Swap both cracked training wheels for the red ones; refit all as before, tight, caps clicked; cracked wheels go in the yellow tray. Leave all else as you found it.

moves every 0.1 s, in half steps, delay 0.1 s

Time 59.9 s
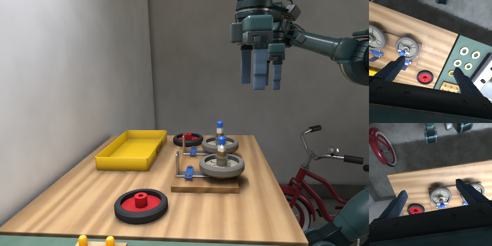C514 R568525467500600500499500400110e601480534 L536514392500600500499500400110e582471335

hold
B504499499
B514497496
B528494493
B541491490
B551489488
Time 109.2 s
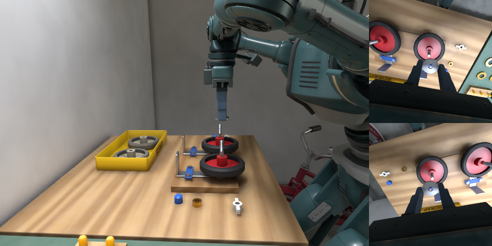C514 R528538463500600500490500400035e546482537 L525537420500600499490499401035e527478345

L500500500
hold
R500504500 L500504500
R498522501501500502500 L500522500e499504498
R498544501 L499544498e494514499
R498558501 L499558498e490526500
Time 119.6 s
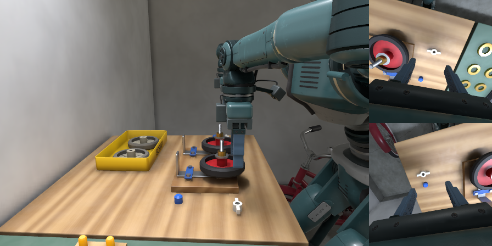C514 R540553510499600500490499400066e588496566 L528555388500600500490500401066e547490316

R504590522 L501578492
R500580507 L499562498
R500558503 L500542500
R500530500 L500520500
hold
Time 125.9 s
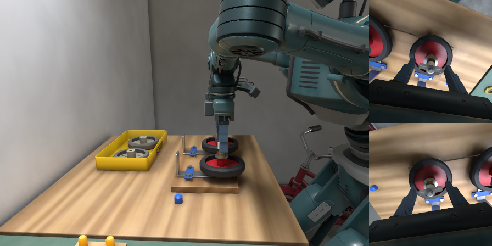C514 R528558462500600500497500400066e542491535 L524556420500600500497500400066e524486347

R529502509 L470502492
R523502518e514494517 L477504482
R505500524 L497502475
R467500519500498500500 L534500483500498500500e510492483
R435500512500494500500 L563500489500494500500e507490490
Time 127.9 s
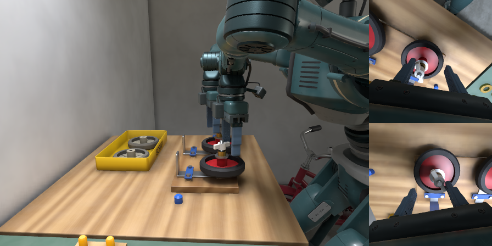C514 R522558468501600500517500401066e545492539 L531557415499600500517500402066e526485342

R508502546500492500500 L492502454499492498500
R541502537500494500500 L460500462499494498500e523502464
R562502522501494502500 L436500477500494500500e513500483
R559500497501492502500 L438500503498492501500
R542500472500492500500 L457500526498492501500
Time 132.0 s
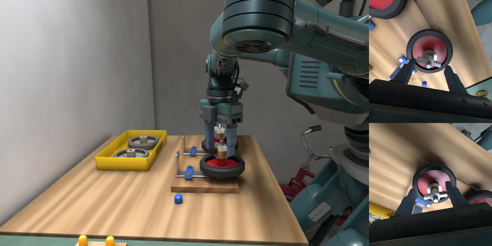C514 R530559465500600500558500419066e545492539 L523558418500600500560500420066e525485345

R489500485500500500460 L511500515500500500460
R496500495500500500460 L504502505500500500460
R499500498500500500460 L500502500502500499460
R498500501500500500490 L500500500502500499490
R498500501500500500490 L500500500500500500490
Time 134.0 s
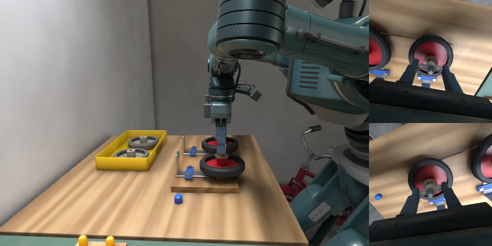C514 R528559463500600500480500402054e542491535 L524558421500600500483500402057e524487347

R500494500 L499496498
R500476500 L499482498500502500500
R501456502500502500472 L500468500e506478498
R501448509500500500500 L499454498e509472496
R502450523 L494448495500500500472e512474489
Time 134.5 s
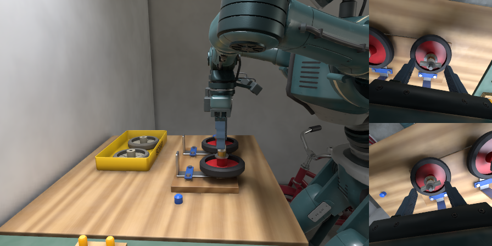C514 R528552463500600500478500402058e543489536 L524553420500600500481500402066e524485347

R501466553500496500500 L476460480500498500500
R502486582500494500500 L457478464500496500500
R505498595500494500500e573510571 L446490453500494500500
R504500598502494499500 L441498449500494500500
R503500596502494499500 L439502446500494500500
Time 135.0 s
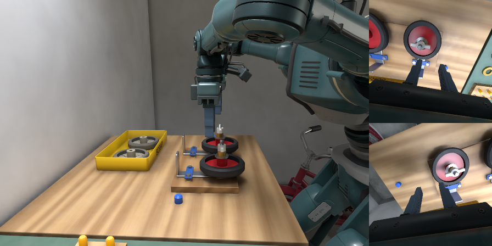C514 R529546482499600500483500401038e556488550 L515545412500600500484500401038e529482340

R503502596500494500500 L437506447498494501500
R503506596500494500500 L441520449498494501500
R503516594502494499500 L447534454500494500500
R502538582502496499500 L458552462500496500500e503520488
R502560568 L470568475
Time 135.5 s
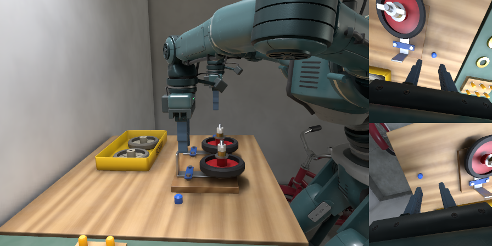C514 R530549508500600500488500401038e579494563 L499551398500600501489501401038e532487332

R502580543500498500500 L483576487
R500588520 L494576495
R499576508e496512498 L498562497
R500556503 L500542500
R499528498 L501520502
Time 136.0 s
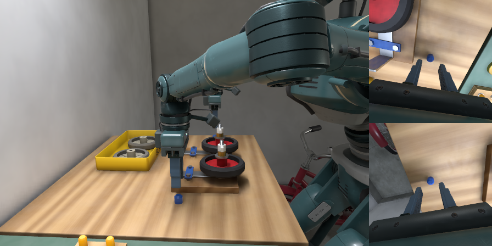C514 R530570516500600500490500401038e586501566 L496569396500600500490500401038e531495332

hold
R500500500 L500500500
hold
R500504500 L500502500
R500518500 L500518500500498500500
R501536502502500499500 L501536502
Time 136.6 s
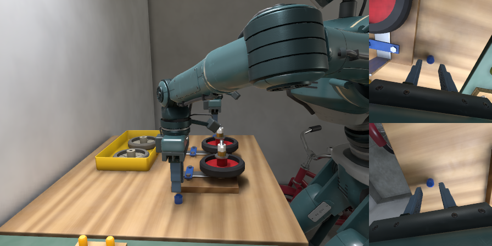C514 R530573516500600499490499401038e585501566 L495571396500600500490500401038e530496332

R500542503 L500544500
R500538500500500500462 L500540500500500500462
R499524498 L500524500
R500510500
L500502500
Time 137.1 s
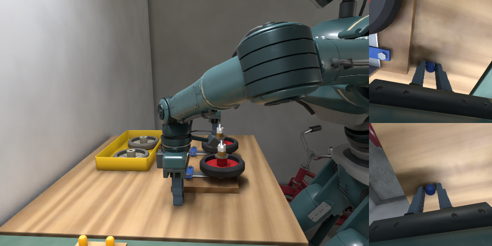C514 R530582516500600500490500401023e583504565 L496581396500600500490500400020e529501333

hold
hold
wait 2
R500474500 L500482500
R500444500 L500460500e505476494
R502418499 L500436500e505464496
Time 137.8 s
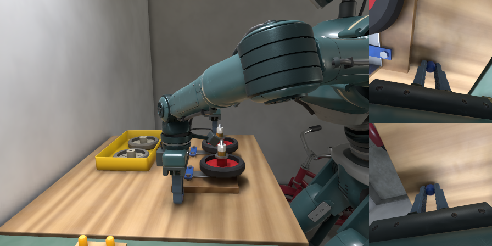C514 R530578517500600500490500401019e583503565 L496578396500600500491500400019e529500333

R500402497 L500420500
R499396488 L501412502
R500400476 L505412504
R499416451 L514416512
R498438425e442464478 L526424523
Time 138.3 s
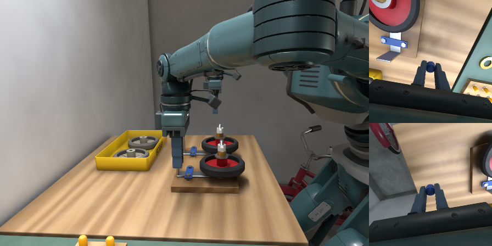C514 R530551513500600500490500401019e585497565 L497555396500600500490500400019e532491331

R497464406e425464468 L542440538
R495484397e418466458 L554458547
R496496395 L561476554e490472527
R496500395498500501500 L565492556
R496500392 L567498558
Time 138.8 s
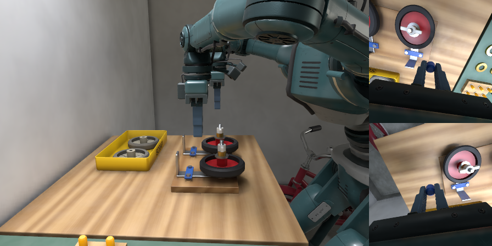C514 R529544486500600501490501401019e564488555 L510543408500600500490500400019e531483336

R496500395 L565500556
R497500414 L553500546
R499500437 L538500532
R499500464 L520500518
hold
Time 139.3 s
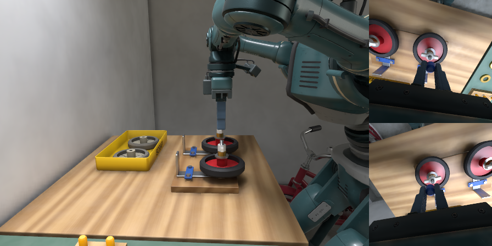C514 R529544463500600500490500401019e545484537 L524543420500600500490500400019e527479346

hold
hold
R498514501 L499514498
R497528502 L499528498
R498534501500498500500 L499534498
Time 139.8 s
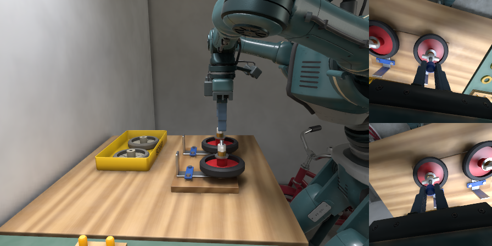C514 R528546463500600500490500401019e544485536 L524545420500600500490500400019e526480346

R500532500 L499532498e497508502
R500524500 L500524500
R500516500 L500516500
R500508500 L500508500
hold
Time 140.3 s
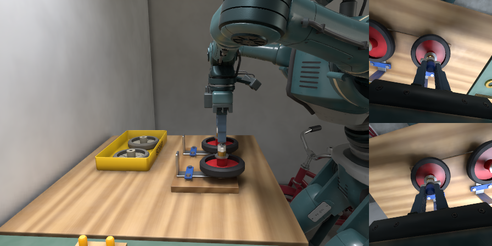C514 R528553463500600500490500400019e543489536 L524552420500600500490500400019e525482347

L500500500
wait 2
R500506500 L500506500
R500510500500500500511 L500510500500500500511
hold
R500500500 L500500500
R500496500 L500496500
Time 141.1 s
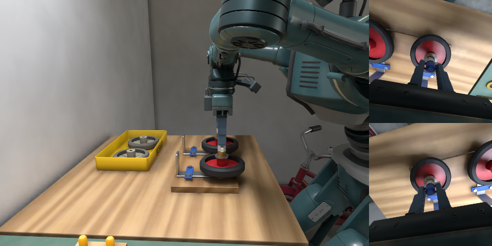C514 R528554463500600500490500400030e543489536 L524553420500600500490500400030e525483347

R500494500 L500494500
R500490500e502488499 L500490500
R500484500 L500484500
R501476502 L500476500
R501472502500500500470 L500472500500500500470
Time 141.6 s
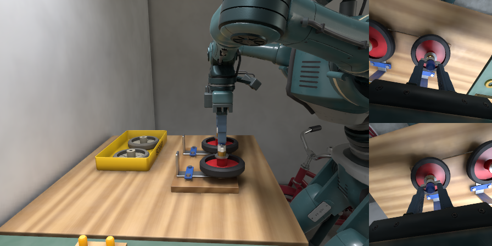C514 R528552463500600500490500400030e543487536 L524551420500600500490500400030e525482347

R502482499 L500482500
hold
hold
hold
hold
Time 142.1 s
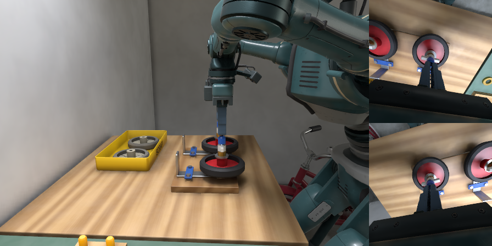C514 R528548463500600500490500400000e544486536 L524547420500600500490500400000e526481346

R500502500 L500502500
R500508500 L500508500
R500514500 L500514500
R500518500 L500518500
R500522500 L500520500
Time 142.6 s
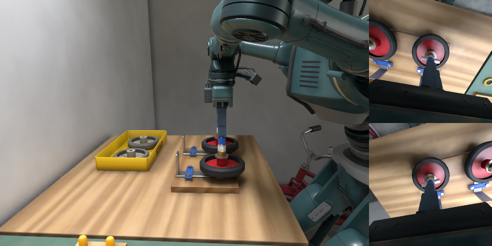C514 R528550463500600500490500400000e544486536 L524549420500600500490500400000e525481346

R498530501 L500528500
R498534501 L500534500
R498536501 L500534500
hold
hold
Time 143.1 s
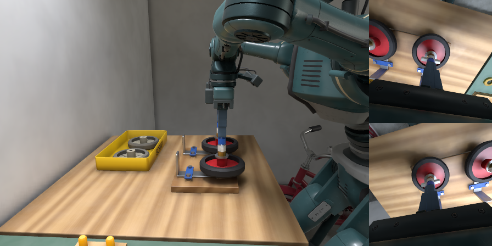C514 R528550463498600500491500400000e544487536 L524549420498600500490500400000e525482347

R498518501500500497540 L500516500499500496540
R500496500500500497540 L502494499499500496540
R504464502500500497540 L505462496500500497540
R514428505500500500540e517460507 L511428492503500500540e521462485
R536420516498500501540e531454519 L531420478501500502540e529456472
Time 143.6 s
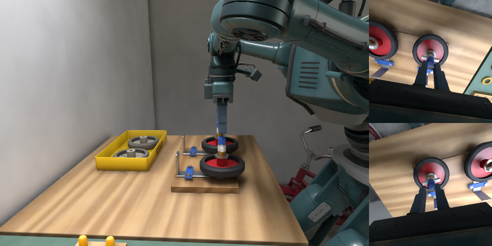C514 R529545463500600500490500400026e544486536 L525544420500600500490500400020e526481346

R556432526500500500540 L549432465500500500540e534466461
R556452526500500500540 L548452463499500498540e530478463
R544470520500500500540 L539468469499500498540e525486472
R524486512502500499540 L523484484499500498540
R508496504502500499534 L506496495500500500539
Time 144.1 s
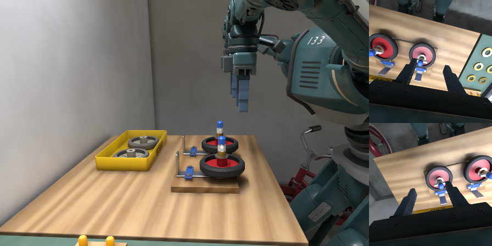C514 R541530469499600500491500400071e553477543 L536529412500600500490500400065e534472337

hold
hold
hold
hold
L500502500
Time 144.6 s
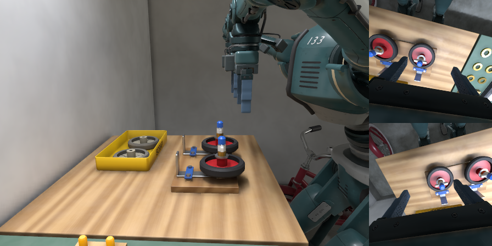C514 R542530469500600501491501400100e554477543 L536529412499600500490500400100e535472336

hold
L500502500
hold
hold
hold
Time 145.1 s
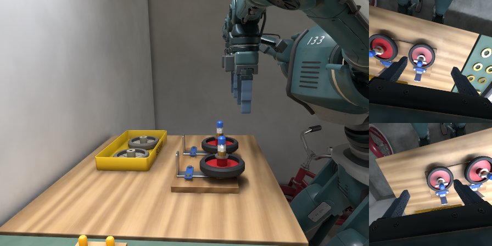C514 R542530469500600501491501400100e554477543 L536529412500600500490500400100e535472337

hold
hold
hold
hold
hold
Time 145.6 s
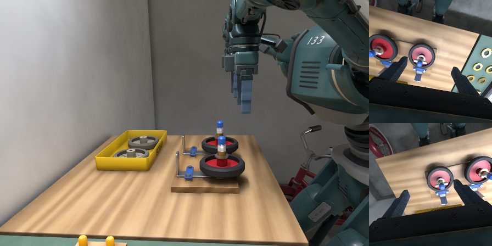C514 R542530469500600501491501400100e554477543 L536529412500600500490500400100e535472337

done
